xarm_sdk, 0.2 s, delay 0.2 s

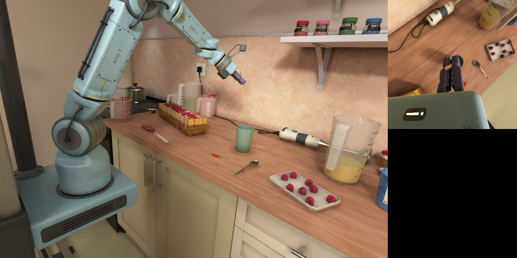R 615 -180 1193, 57 -53 -63, -52 -82 23, 2. Base. Camera -147 -660 1269, 69 66 -31, 70 -71 5
arm.set_servo_cartesian([614.8, -180.1, 1193.1, 159.9, -48.1, -17.0])
arm.set_gripper_position(28)
base.move(0.0, 0.0, 0.0)

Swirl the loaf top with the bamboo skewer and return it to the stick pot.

arm.set_servo_cartesian([616.4, -175.2, 1164.9, 154.7, -45.9, -8.1])
arm.set_gripper_position(0)
base.move(0.0, 0.2, 0.0)
